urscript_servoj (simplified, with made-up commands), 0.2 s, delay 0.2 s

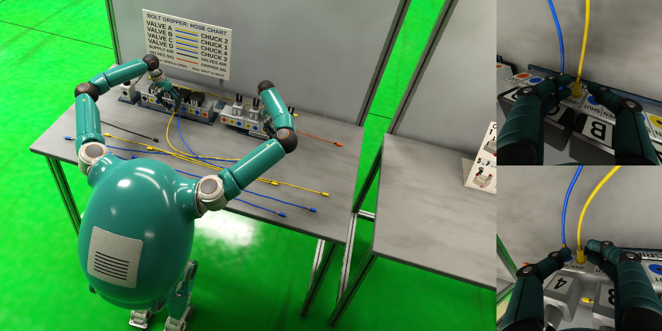R joints 137 72 -96 79 93 -102 -54, 599 -360 92, 0 -34 -94, 7 94 -34, 23, tips 0 -21 145, 12 19 146, -12 19 146. L joints 122 66 -73 79 114 -84 -44, 610 154 82, 3 -36 -93, -7 93 -36, 23, tips 0 21 145, 12 -19 146, -12 -19 146. Torso joints 322. Base. Camera -753 -521 1293, 67 14 -73, 28 -95 8
right: servoj([2.3898, 1.2559, -1.6818, 1.3760, 1.6298, -1.7761, -0.9368])
right: rq_move(208)
right: set_thumb([0.000, -0.021, 0.145])
right: set_index([0.012, 0.019, 0.146])
right: set_middle([-0.012, 0.019, 0.146])
left: servoj([2.1330, 1.1596, -1.2660, 1.3828, 1.9849, -1.4585, -0.7689])
left: rq_move(209)
left: set_thumb([0.000, 0.021, 0.145])
left: set_index([0.012, -0.019, 0.146])
left: set_middle([-0.012, -0.019, 0.146])
set_torso([0.322])
set_base([0.000, 0.000, 0.0000])

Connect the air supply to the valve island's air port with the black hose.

right: servoj([2.4760, 1.2778, -1.6816, 1.4510, 1.7547, -1.8594, -0.5699])
right: rq_move(210)
left: servoj([2.2062, 1.2213, -1.2838, 1.4862, 1.9720, -1.5034, -0.4703])
left: rq_move(210)
left: set_thumb([0.000, 0.020, 0.145])
